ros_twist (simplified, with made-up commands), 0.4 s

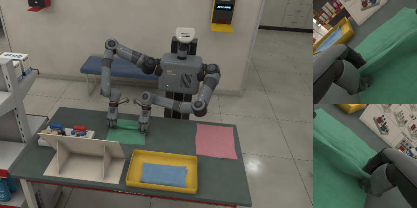R 400 -385 17, 1 0 -100, 100 6 1, 1, tips 17 40 121, 24 56 123, 6 58 124, -13 55 121. L 390 -200 16, 3 -1 -100, -100 -5 -3, 13, tips 18 -36 121, 25 -62 123, 6 -70 124, -14 -61 121. Base. Camera 1846 94 1200, -83 -12 -55, -17 98 4

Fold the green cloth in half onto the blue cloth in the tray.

right_twist: {linear: {x: 0.002, y: 0.000, z: 0.014}, angular: {x: 0.00, y: 0.00, z: 0.00}}
right_gripper: {position: 0.000}
right_thumb: {thumb_x: 0.000, thumb_y: 0.006, thumb_z: -0.001}
right_index: {index_x: 0.000, index_y: -0.002, index_z: 0.000}
right_middle: {middle_x: 0.000, middle_y: 0.000, middle_z: 0.000}
right_ring: {ring_x: 0.000, ring_y: -0.002, ring_z: -0.001}
left_twist: {linear: {x: 0.000, y: 0.000, z: 0.000}, angular: {x: 0.00, y: 0.00, z: 0.00}}
left_gripper: {position: 0.008}
left_thumb: {thumb_x: 0.000, thumb_y: -0.002, thumb_z: 0.000}
left_index: {index_x: 0.000, index_y: 0.003, index_z: 0.000}
left_middle: {middle_x: 0.000, middle_y: 0.000, middle_z: 0.000}
left_ring: {ring_x: 0.000, ring_y: 0.003, ring_z: 0.000}
cmd_vel: {linear: {x: 0.000, y: 0.000}, angular: {z: 0.000}}
